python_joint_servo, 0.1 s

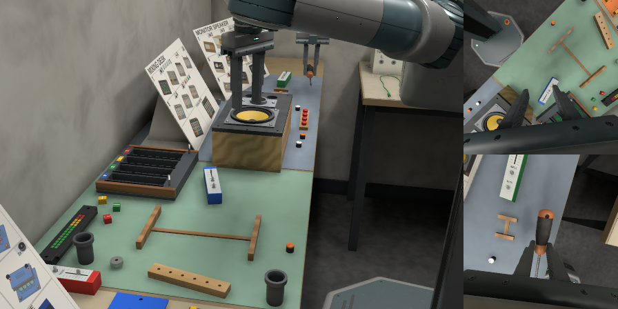R joints 100 80 -117 89 -89 73 83, 501 -649 881, 0 -2 -100, -97 -26 0, 27. L joints 114 53 -107 129 103 -83 48, 466 249 1050, 0 0 -100, 42 91 0, 56. Torso joints 720. Base. Camera 97 1354 1451, 31 -85 -42, -94 -35 1
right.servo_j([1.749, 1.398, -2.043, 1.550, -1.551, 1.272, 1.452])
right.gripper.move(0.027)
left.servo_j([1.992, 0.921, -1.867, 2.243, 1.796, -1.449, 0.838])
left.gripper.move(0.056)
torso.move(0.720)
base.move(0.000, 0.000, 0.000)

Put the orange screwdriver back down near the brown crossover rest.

right.servo_j([1.654, 1.369, -2.056, 1.435, -1.492, 1.167, 1.439])
right.gripper.move(0.000)
left.servo_j([1.992, 0.923, -1.867, 2.244, 1.795, -1.449, 0.838])
